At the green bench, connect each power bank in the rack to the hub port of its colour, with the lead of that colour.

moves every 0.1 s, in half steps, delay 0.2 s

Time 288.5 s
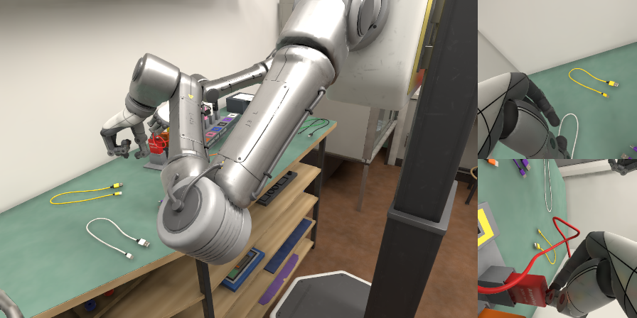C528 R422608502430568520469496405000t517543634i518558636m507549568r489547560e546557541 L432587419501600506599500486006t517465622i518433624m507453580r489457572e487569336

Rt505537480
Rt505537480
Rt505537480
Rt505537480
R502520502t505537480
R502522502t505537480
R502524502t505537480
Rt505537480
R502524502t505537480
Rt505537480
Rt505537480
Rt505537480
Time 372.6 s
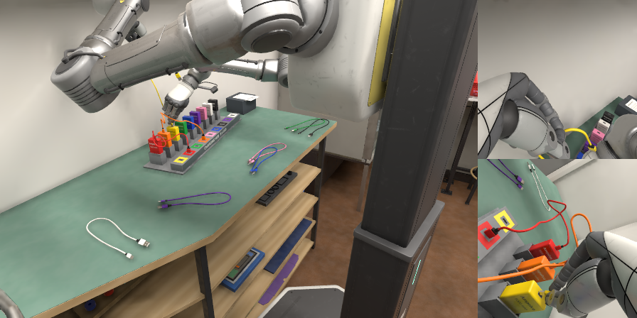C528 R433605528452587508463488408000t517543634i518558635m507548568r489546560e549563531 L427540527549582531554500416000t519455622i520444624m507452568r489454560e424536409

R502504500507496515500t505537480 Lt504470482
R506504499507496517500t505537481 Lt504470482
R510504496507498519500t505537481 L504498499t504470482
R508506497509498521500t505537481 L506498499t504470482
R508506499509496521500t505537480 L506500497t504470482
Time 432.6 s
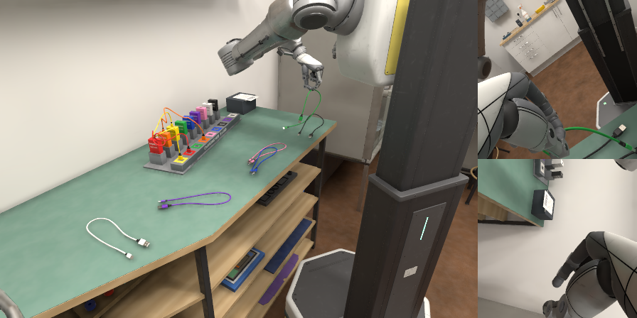C528 R621574641492564576401500490011t515531634i517570635m507547580r489543571e705574550 L574591571506599491420510559000t519453624i519442625m507452567r489453560e497550530

L469420483487466496500t505467478
L471422484489464494500t505467478e450468470
L473426486489464494500t505467478
L474428488487464494500t505467478
L474432492487464494500t505467478
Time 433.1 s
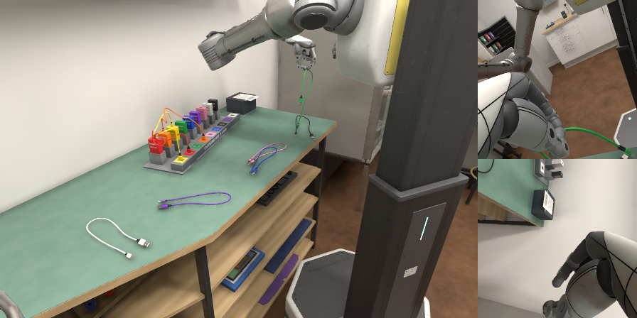C528 R621574641492564576401500490011t515531634i517570635m507547580r489543571e705574550 L566569566515598485406519529000t519453624i519442625m507452567r489453560e482542521

L473438498489466496500t505467478
L472446503489466496500t505467478
L471454509489464494500t505467478
L470458515489464494500t505467478
L469464523489466496500t505467478
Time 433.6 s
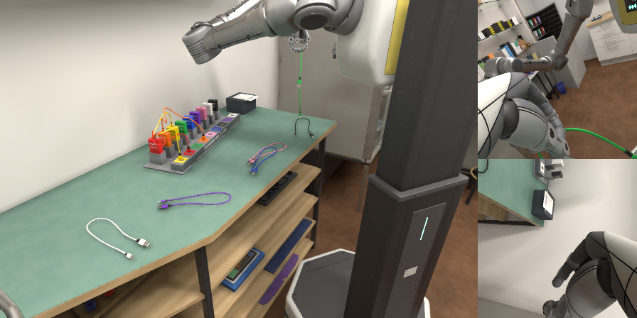C528 R621574640492564576401500490011t515531634i517570635m507547580r489543571e705574550 L559552566525595481403524493000t519453624i519442625m507452567r489453560e471535512

L470472529489466496500t505467478
L471480533491464495500t505467478
L468484538491464495500t505467478
L468486540489464496500t505467478
L466488542489464496500t505467478
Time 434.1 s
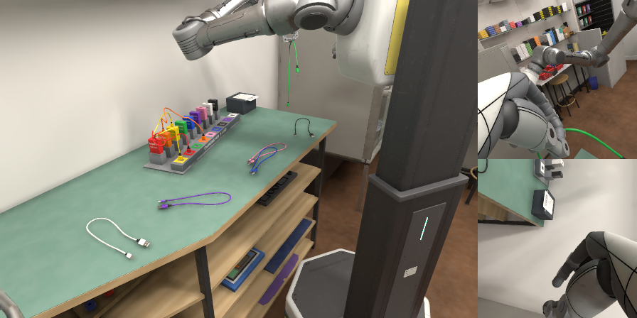C528 R621574640492564576401500490011t515531634i517570635m507547580r489543571e705574550 L552545573535592481411526462000t519453624i519442625m507452567r489453560e466530505

R491498493 L468488542491464495500t505467478
R478498489500498500500 L468486542491464497500t505467478
R459500484500494500500 L468486542491464497500t505467478e493480497
R440500477500492500500 L468488542491464495500t505467478e493480495
R422502470500492500500 L468490540489464496500t505467478e498486502
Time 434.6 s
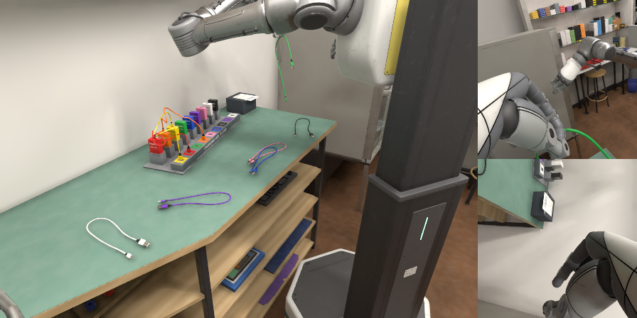C528 R618574639491564576401500489011t515531634i517570635m507547580r489543571e704575550 L542541587545588486433523429000t519453624i519442625m507452567r489453560e463527503

R411502466500490500500 L468488540489464498500t505467478e498486502
R407502465500490500500 L470486541491464497500t505467478
R409500466500490500500 L470486541491464495500t505467478
R409502466500488500500e434512515 L472488539491464495500t505467478
R409502466500488502500e431512511 L472488539491464497500t505467478
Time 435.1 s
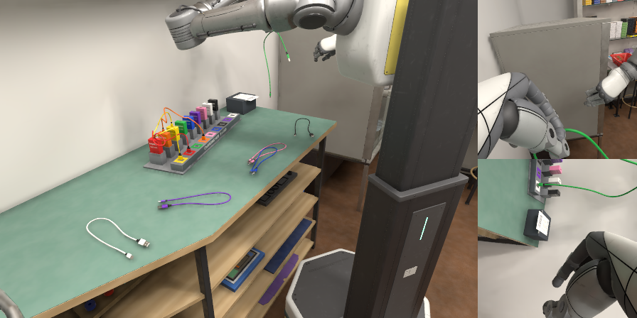C528 R594575631485564575402500480011t515531634i517570635m507547580r489543571e690579555 L534537600552585494462517409000t519453624i519442625m507452567r489453560e462522502

R409502466500488502500e431508511 L470488541489464498500t505467478
R409502464500488500500 L472488541489464496500t505467478
R409502466500490500500 L474488537491466497500t505467478
R409502466500490500500 L477490534491470497500t505467478
R409502464500488502500 L481488530493474497500t505467478
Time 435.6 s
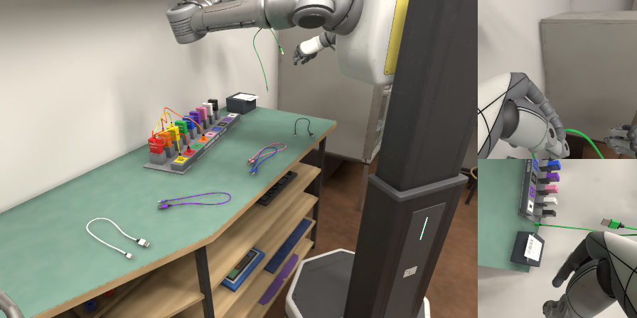C528 R570576623478564573404500471011t515531634i517570635m507547580r489543571e672581558 L526535611556583503492509401000t519453624i519442625m507452567r489453560e463518505

R409500466500488502500e428498504 L484490525494476499500t505467478
R411500466500490500500 L487492520496480501500t505467478
R411502464500490500500 L490492516498484498500t505467478
R418500469500490502500e450476518 L494494511498488498500t505467478
R433500473500490502500e466470526 L499496506498492500500t505467478
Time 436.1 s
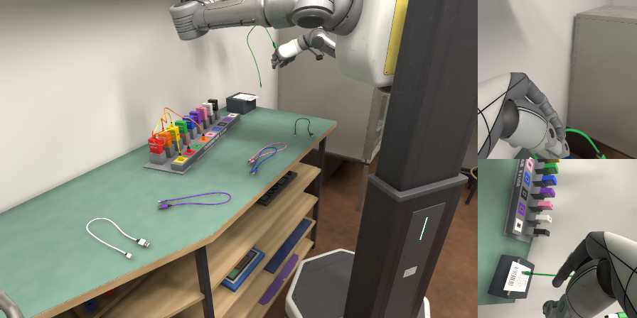C528 R542577614470564570408501461011t515531634i517570635m507547580r489543571e652581560 L520532620556582511518501402000t519453624i519442625m507452567r489453560e465516508

R454500481e475476520 L503498504t505467478
R472500488500496502500e484482515 Lt505467478
R487498492 Lt505467478
Lt505467478
Lt505467478
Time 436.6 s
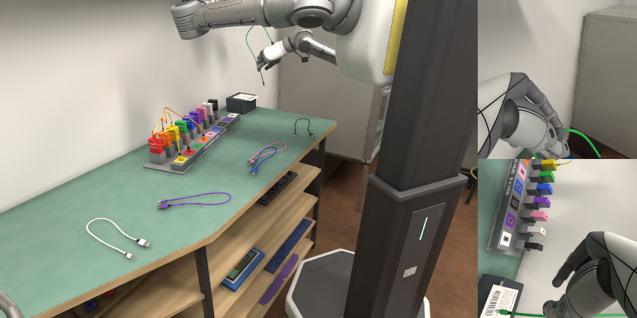C528 R526578609466564569411501455011t515531634i517570635m507547580r489543571e643575564 L519532622556582513522500403000t519453624i519442625m507452567r489453560e465516510

Lt505467478
Lt505467478
Lt505467478
R504498499 Lt505467478
R506498501 L506498499t505467478
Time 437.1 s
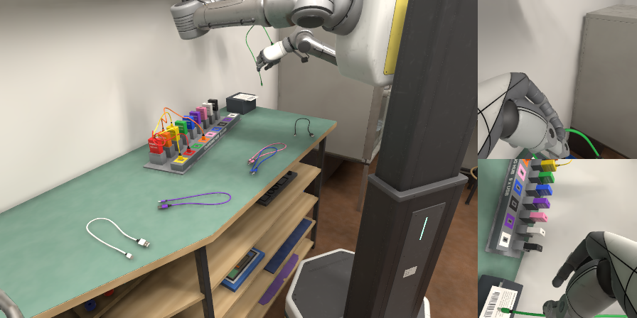C528 R526578608466564569411500455011t515531634i517570635m507547580r489543571e643575564 L519532622556582513522500403000t519453624i519442625m507452567r489453560e465516510

Lt505467478
Lt505467478
L504496497t505467478
Lt505467478
Lt505467478
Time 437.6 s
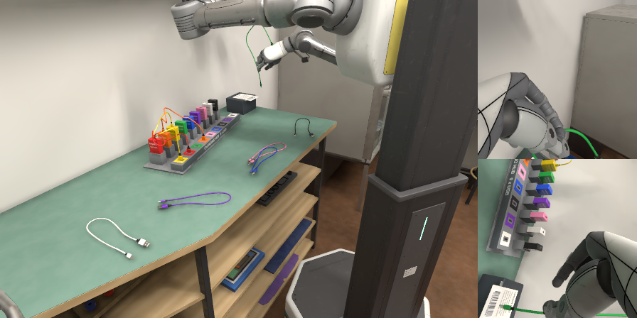C528 R527578609466564569411500455011t515531634i517570635m507547580r489543571e643575564 L519532622556582513522500403000t519453624i519442625m507452567r489453560e465516510

L504498497t505467478
Lt505467478
Lt505467478 B500500505
Lt505467478 B500500516
Lt505467478 B501500530
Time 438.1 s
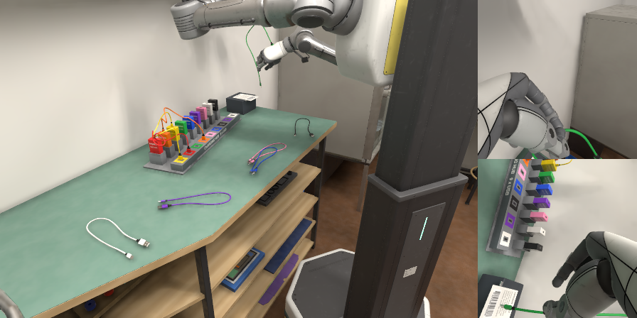C528 R527578609465564569411500455011t515531634i517570635m507547580r489543571e643575564 L519532622556582513523500403000t519453624i519442625m507452567r489453560e465516510

Lt505467478 B501501542
Lt505467478 B501502553
Lt505467478 B502502562
Lt505467478 B502501568
Lt505467478 B502501572
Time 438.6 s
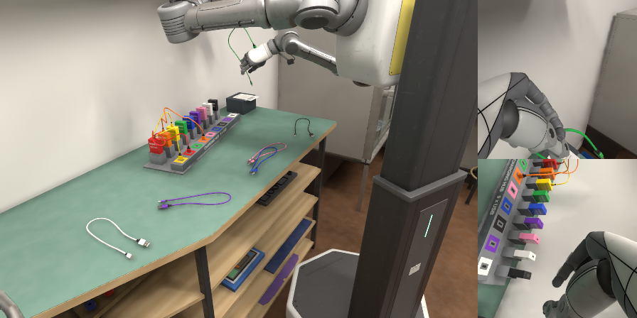C528 R508578597457564564417500444011t515531634i517570635m507547580r489543571e629575568 L498532609554582520535500406000t519453624i519442625m507452567r489453560e459516491

Lt505467478 B502502573
Lt505467478 B502502572
Lt505467478 B501501568
Lt505467478 B501501563
Lt505467478 B501501554
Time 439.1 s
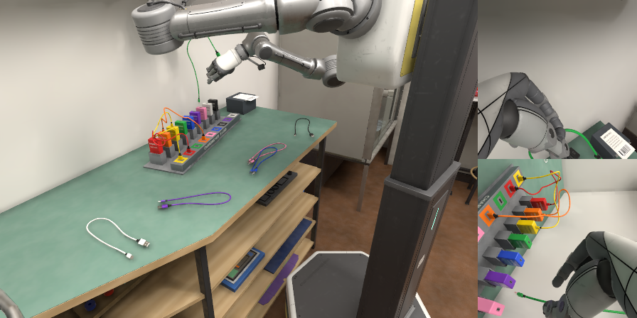C528 R470578561440564548437500422011t515531634i517570635m507547580r489543571e597575569 L457532570546582535561500421000t519453624i519442625m507452567r489453560e455516450

Lt505467478 B501501542
Lt505467478 B501501529
Lt505467478 B501501516
Lt505467478
Lt505467478
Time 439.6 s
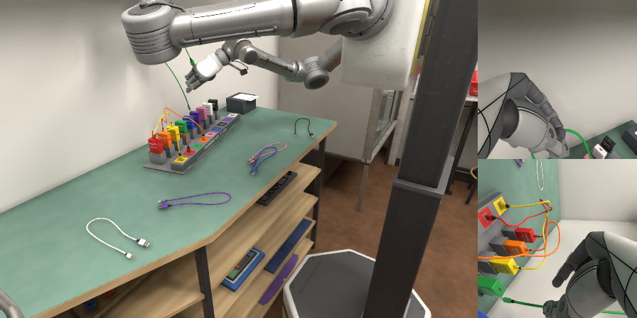C528 R455578538433564538450500413011t515531634i517570635m507547580r489543571e576575565 L441532544539582542573500431000t519453624i519442625m507452567r489453560e459516422

Lt505467478
Lt505467478
Lt505467478
Lt505467478
Lt505467478
